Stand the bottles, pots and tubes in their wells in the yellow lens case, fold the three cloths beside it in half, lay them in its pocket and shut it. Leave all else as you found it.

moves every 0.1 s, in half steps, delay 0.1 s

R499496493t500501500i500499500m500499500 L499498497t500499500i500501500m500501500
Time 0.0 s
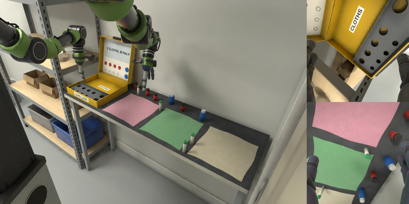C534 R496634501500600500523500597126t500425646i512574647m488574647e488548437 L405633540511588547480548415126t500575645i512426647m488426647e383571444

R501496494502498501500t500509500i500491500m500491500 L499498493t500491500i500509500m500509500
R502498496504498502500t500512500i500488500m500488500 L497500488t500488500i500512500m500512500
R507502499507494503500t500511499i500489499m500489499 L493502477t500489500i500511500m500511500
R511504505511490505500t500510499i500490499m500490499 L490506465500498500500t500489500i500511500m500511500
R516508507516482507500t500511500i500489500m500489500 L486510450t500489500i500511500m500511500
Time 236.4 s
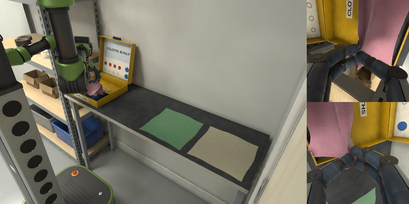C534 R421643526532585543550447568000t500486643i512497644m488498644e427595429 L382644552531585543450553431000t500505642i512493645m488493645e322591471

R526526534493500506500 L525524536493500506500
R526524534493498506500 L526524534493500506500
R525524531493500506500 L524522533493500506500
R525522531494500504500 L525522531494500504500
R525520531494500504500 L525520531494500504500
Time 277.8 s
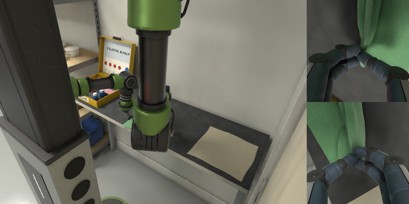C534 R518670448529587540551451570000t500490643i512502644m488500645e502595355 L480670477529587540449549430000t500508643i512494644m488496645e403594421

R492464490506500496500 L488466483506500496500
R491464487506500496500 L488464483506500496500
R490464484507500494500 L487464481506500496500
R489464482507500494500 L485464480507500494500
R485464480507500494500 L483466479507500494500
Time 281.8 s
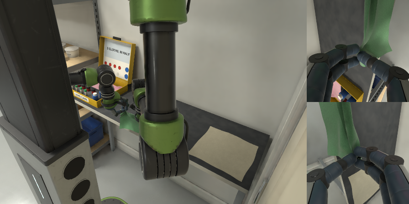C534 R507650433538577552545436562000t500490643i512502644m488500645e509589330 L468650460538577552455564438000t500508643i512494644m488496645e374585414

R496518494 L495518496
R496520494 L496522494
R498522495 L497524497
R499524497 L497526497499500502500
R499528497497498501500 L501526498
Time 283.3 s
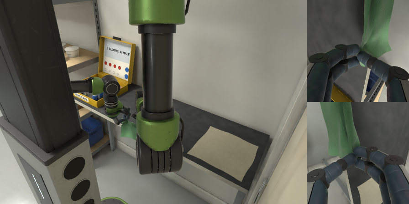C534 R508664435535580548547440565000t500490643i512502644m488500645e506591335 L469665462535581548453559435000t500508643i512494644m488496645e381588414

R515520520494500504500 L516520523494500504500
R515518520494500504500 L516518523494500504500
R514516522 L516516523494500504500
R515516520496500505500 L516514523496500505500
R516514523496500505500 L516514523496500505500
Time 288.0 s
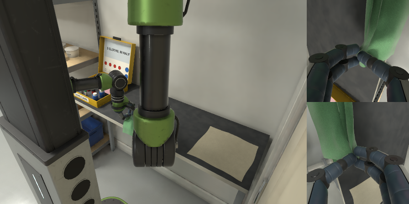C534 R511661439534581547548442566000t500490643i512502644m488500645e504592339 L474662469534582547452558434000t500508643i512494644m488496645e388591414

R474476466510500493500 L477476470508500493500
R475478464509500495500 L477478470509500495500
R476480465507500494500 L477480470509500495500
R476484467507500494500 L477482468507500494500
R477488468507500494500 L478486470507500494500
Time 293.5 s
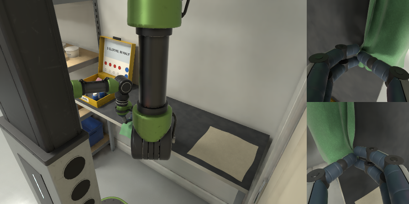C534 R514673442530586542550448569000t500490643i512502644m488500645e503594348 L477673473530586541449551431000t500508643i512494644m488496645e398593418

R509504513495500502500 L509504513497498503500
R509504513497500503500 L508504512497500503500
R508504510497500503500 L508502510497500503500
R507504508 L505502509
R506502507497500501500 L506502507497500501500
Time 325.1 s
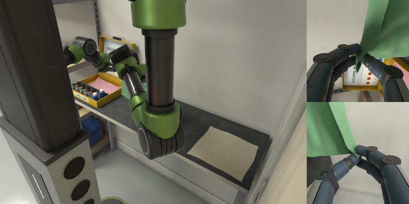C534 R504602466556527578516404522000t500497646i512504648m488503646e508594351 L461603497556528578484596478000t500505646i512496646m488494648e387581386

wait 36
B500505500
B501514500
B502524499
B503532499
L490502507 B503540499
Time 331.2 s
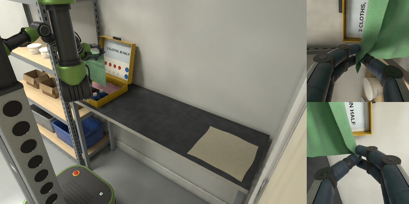C534 R431602529557527577516404522000t500497646i512504648m488503646e433594413 L388603561557528577483596478000t500505646i512496646m488494648e312581450

hold
hold
hold
hold
hold
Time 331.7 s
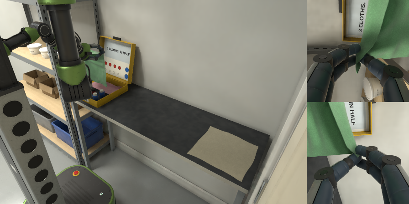C534 R431602529557527577516404522000t500497646i512504648m488503646e433594414 L388603561557528577484596478000t500505646i512496646m488494648e312581450

hold
hold
hold
hold
hold
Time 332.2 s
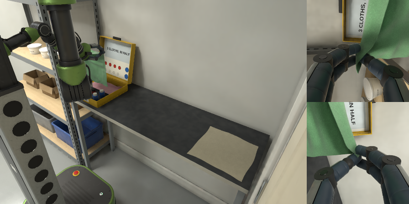C534 R431602529557527577516404522000t500497646i512504648m488503646e433594414 L388603561557528577483596478000t500505646i512496646m488494648e312581450

hold
hold
hold
hold
hold
hold
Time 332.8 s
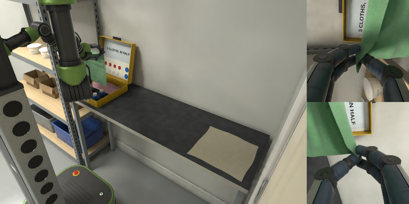C534 R431602529557527577516404522000t500497646i512504648m488503646e433594414 L388603561557528577483596478000t500505646i512496646m488494648e312581450

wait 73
R500502500 L500502500
R500504500 L499504502
R499508502499500502500 L498508504499500502500
R498510505497500503500 L497512503497500501500
R497516507 L496516505497498503500
R496520509495498502500 L495522506495498502500
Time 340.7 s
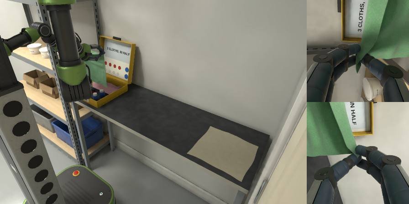C534 R431603530557528577517404523000t500497646i512504648m488503646e433594414 L388604561557528577483596477000t500505646i512496646m488494648e313581450

R498526510494498504500 L496526509494498504500
R498528510493498506500 L496528509494498504500
R499530508493500506500 L496530509495500506500
R499530506493500506500 L497532507495500506500
R500530504493500506500 L499532506493500506500
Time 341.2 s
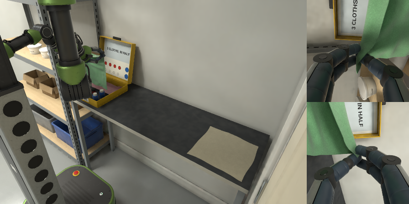C534 R430608532556533576519406527000t500497646i512504648m488503646e432595416 L387610563556533576481595474000t500505646i512496646m488494648e315582451

R502530505493500506500 L500530504493500506500
R504530506493500506500 L503530503493500506500
R504530506493500506500 L503530503493500506500
R506528507493500506500 L505530504493500506500
R507528508493500506500 L506528507491500505500
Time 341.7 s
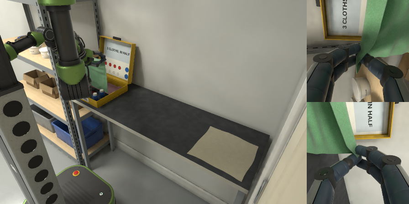C534 R431615533554539574523408531000t500497646i512504648m488503646e431595417 L387616564554538575477592469000t500505646i512496646m488494648e317584454

R508526510493500506500 L508526510491500505500
R510524511493500506500 L510526511491500505500
R511524514490500507500 L511526514493500506500
R513522515490500507500 L513524515493500506500
R512524517490500507500 L512524517492500507500
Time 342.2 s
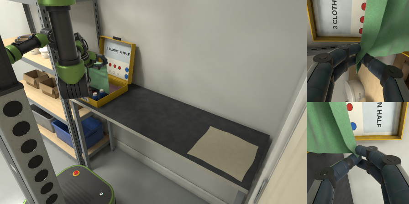C534 R432620535553545572526410536000t500498646i512504648m488503646e430595420 L389622566553544572474590464000t500505646i512496646m488494648e319587458

R514524517492500507500 L514522517490500507500
R513524519492500507500 L513522519490500507500
R515522520490500507500t500517491 L515522520490500508500
R515522520490500508500 L515524520490500508500
R515524520490500508500 L517524521490500508500
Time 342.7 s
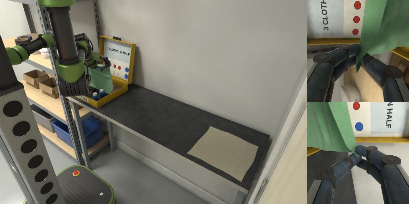C534 R435625539550552569531414542000t500498646i512504648m488503646e429595424 L391627570551551569470586459000t500505646i512496646m488494648e323590465

R517524521490500508500 L517524521488500508500
R517524521488500508500 L517524521487500509500
R517524521488500508500 L517524521488500508500
R517524521488500508500 L518524524490500508500
R517524521490500508500 L516524523490500508500
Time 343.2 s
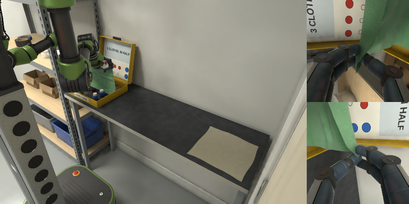C534 R438631544547560565535420548000t500498646i512504648m488503646e428595431 L395633575547559565465580452000t500505646i512496646m488494648e328593474

R517522521490500508500 L517522521490500508500
R517522521490500508500 L517522521488500508500
R516522518490500508500 L517522521488500508500
R515522520490500508500 L517522521490500508500
R515522520490500508500 L515522520490500508500
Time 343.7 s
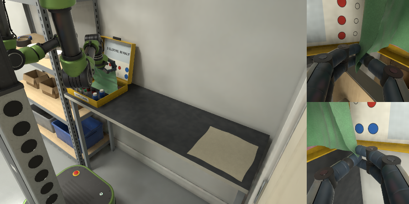C534 R442636549544567560539426554000t500498646i512504648m488503646e428594439 L398638580544567560461574446000t500505646i512496646m488494648e334595483

R517520521490500507500 L517522521490500508500
R516522518490500507500 L515522520490500507500
R516522518490500507500 L515522520490500507500
R516522518490500507500 L516520518490500507500
R513520519492500507500 L516520518490500507500
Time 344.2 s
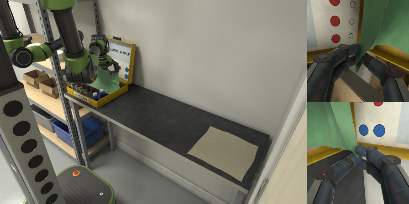C534 R445641553540573555543432559000t500498646i512504648m488503646e429593446 L401643584540573555457568441000t500505646i512496646m488494648e339595492

R514518517492500507500 L514518517492500507500
R511514514493500506500 L513516515493500506500
R508512510 L510512511494500504500
R506508507497500503500 L507508508497500503500
R505506504 L503504503
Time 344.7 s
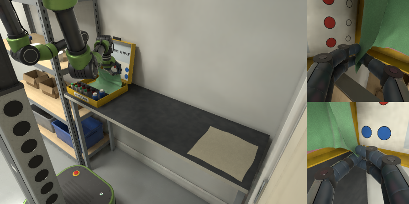C534 R447645557537578551546437563000t500498646i512504648m488503646e430591453 L404647588537578551454563437000t500505646i512496646m488494648e344595498

L502502501499500502500
hold
hold
hold
hold
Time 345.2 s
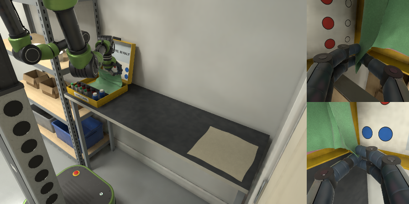C534 R448646557536579550546438564000t500498645i512504648m488503646e430591454 L405648588536579550453562436000t500505646i512496646m488494648e345595500

hold
hold
R500498496 L500498496
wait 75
R499502497497500501500 L499500497499500502500
R498504495497500503500 L498504495497500503500
R496508494494500504500 L496508494
R495514491494500504500 L495512491494500504500
R493518490493500506500 L493514490493500506500
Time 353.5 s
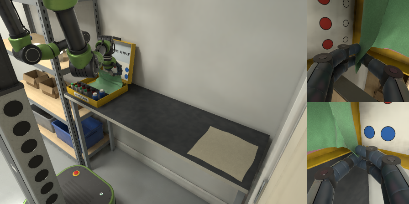C534 R448647557535580548547440565000t500498645i512504648m488503646e430591455 L405649588535580549453560435000t500505646i512496646m488494648e345595500

R494520489492500507500 L493516490490500507500
R492520488490500508500 L492518488490500507500
R491522485490500508500 L492518488490500508500
R490522484490500508500 L491518485490500508500
R490522484490500507500 L491518485490500508500
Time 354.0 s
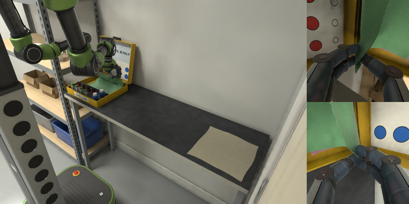C534 R446651555531585543550447568000t500498645i512504648m488503646e431590456 L403653586531585543450553432000t500505646i512496646m488494648e346594502

R490520482490500507500 L488518483490498507500
R489518482490500507500 L489518482490498507500
R487518481490500507500 L489518482490500507500
R487518481492500507500 L489518482490500507500i500513494
R487518481492500507500 L488518483490500507500
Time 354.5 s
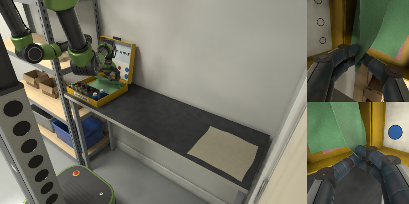C534 R444656551527589537552454572000t500498645i512504648m488503646e431590457 L401657583527589537448546428000t500505646i512496647m488494648e347594503

R487518481492500507500 L488516483493500506500
R487518481491500505500 L488514483493500506500
R489516482493500506500 L489514482493500506500
R490514484494500504500 L490514484493500506500
R490514484494500504500 L491514485493500506500
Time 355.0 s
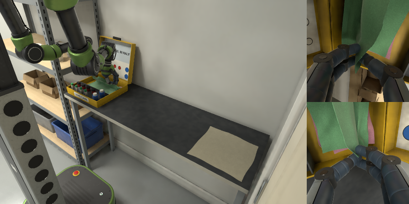C534 R441660548523592532554460574000t500498645i512504648m488503646e431590457 L398660579523592532446540426000t500505646i512496647m488494648e347594503

R490514484494500504500 L491512487
R490514484496500505500 L491512485496500505500
R491512485496500505500 L491512485496500505500
R491512485 L492512488
R492510488497500503500 L492510488495500502500
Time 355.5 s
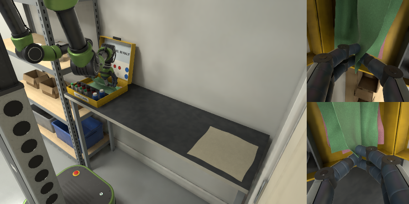C534 R439663545521594529555465576000t500498645i512504648m488503646e431590457 L397663577520594529445535424000t500505646i512496647m488494648e347594503

R492508488497500503500 L493508490
R493506490497500503500 L495506491497500501500
R494504493 L496504494
R496504494 L496502494499500502500
hold
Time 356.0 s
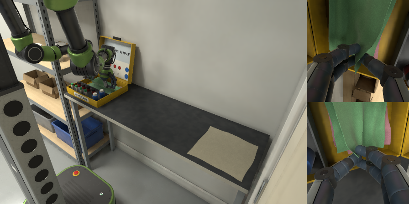C534 R438664543519594527556467576000t500498645i512504648m488503646e431590457 L396665576520594527445533424000t500505646i512496647m488494648e347594503

hold
hold
R501498498
hold
hold
L501498498
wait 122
R499500497 L499500497i500513494
R499502497t500509494i500490494m500495497 L499502497t500490494i500507496m500510495
R498502495t500493499i500505498m500508500 L498502495t500505498i500494499m500496498
Rt500481500i500513499m500515500 Lt500517500i500486500m500487499
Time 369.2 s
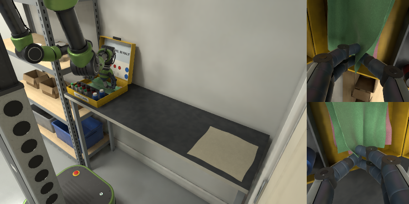C534 R438665543519595526556467576000t500497645i512504648m488503646e431590457 L395665575519595526445533423000t500505645i512495646m488494648e347594503

R498498495t500481501i500515499m500516501 L498498495t500519500i500483500m500484499
R498496495t500484501i500515500m500513501 L498494495t500514501i500486501
R498492495t500493500i500508500 L498492495t500505500i500493500
R498490495501500498500t500498500 L497490497501500498500m500498500
R498488495 L497488497503500499500
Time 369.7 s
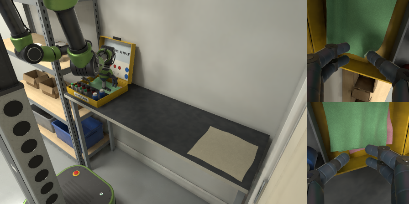C534 R438665542519594527556467576027t500477646i512521646m488521647e430590456 L395665575519595526445533423028t500523645i512478647m488479646e346594502

R498488495503500497500 L497488497503500497500
R497486497505500498500 L498484495505500498500
R498482495506500496500 L498480495507500494500
R498476495507500494500 L498474495509500495500
R496470494510500493500 L496472494510500493500
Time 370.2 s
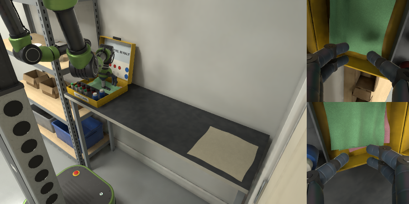C534 R437662542521594529555465576028t500477645i512522646m488522647e430591454 L395662574521594529445535424028t500523645i512478646m488478646e345595500

R496468494510500492500 L496468494510500492500
R496468494510500492500 L496468494510500492500
R496470494510500492500 L496470494510500493500
R496474494510500493500 L498474495510500493500
R498480495 L498480495
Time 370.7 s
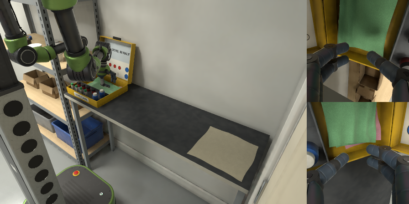C534 R437656541525590535553457573028t500477645i512522646m488522647e429592449 L394657574525590535447543427028t500523645i512478646m488478646e342595495

R500486496505500498500 L500486496504500495500
L499492497
R499496497 L499496497
R498498499501500498500
hold
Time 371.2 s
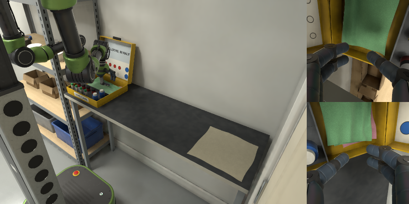C534 R437653541527589538552453571028t500477645i512522646m488522647e429593446 L394654573528588538448547428028t500523645i512478646m488478646e340595493

hold
hold
R503498497t500501500m500499500 L502498496t500496500i500504500m500504500
R507498494t500505498i500496499m500496499 L505498494
R513496491500498500500t500503500i500497500m500497500 L512496488502498501500t500499500i500501500m500501500
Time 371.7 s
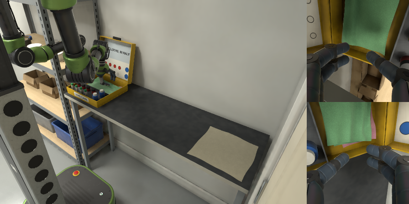C534 R437653541528588538552453571027t500477645i512522646m488521647e429593446 L394654573528588538448547428025t500521645i512479646m488480646e340595493

R519496487t500503499m500497499 L519496482t500496499i500503499m500503499
R527494484500496500500t500508497i500494498m500493498 L528494478t500499500i500502500m500501500
R533494480503496499500t500501500i500499500m500499500 L534494474501496498500t500496499i500503500m500503500
R539494478503496499500t500505499i500496499m500496499 L541492468501496498500t500491497i500507498m500507498
R544494476503496499500t500498502i500501501m500501501 L544490465501494498500t500501501i500499501m500499501
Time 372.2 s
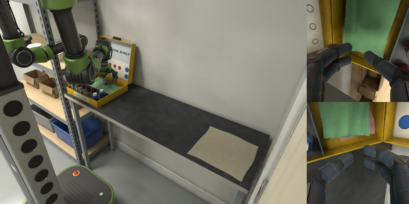C534 R441653539527588539550453572016t500484644i512517646m488516645e429593444 L399653570527588539450547428017t500517644i512483646m488483646e340595492

R547492475501496498500t500504499i500496499m500496499 L548490462i500498501m500498501
R547492473501494498500t500497502i500502501m500503501 L548490462501496498500t500505502
R548492471 L548492462501496498500
R550492472501494498500m500503501 L548492462501494498500
R549490474 L548492462503494499500
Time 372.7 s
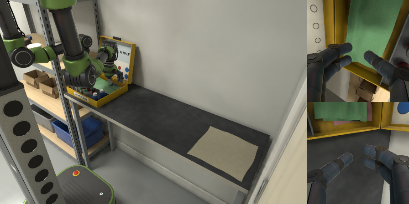C534 R451651534526588541547452574017t500483645i512517646m488517646e430594439 L408652563526588541452548426019t500518645i512483647m488483646e340595493

R549492474501494498500t500499500 L548492462503494499500
R549492474 L548490462
R550492472503494499500 L548490462501496498500
R550492472 L548490462501496498500
R550490472503494499500 L548492462501494498500
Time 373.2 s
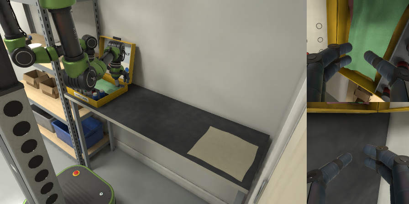C534 R461650529525587543544451575019t500481646i512518646m488517646e431595436 L418650556525587543455550425019t500518645i512483647m488483646e342595494

R549492474 L548492462501494498500
R549492474501494498500 L548490462501494498500
R548492476 L548490462501496498500
R547490475501494498500 L548490462501496498500
R544492476 L545492463501496498500
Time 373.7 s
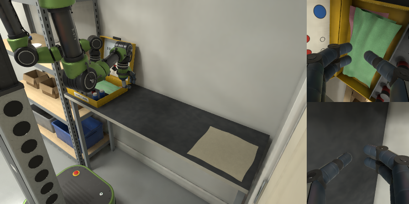C534 R471648524524587544541450576019t500481646i512518646m488517646e431595433 L428648548524586545459551424019t500518645i512483647m488483646e346595496

R539492476501496498500 L542492466501496498500
R533494480 L535494472501496498500
R527494484501498498500 L529494476
R521496488501498498500 L521496483
R512496492 L514496489500498500500
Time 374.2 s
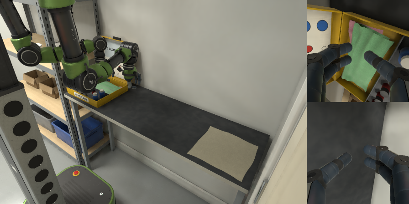C534 R479647520523586545539449577019t500481646i512518646m488517646e432595432 L436647543523586546461551423019t500518645i512483647m488483646e350594497

R507498494
hold
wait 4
R497498501
hold
hold
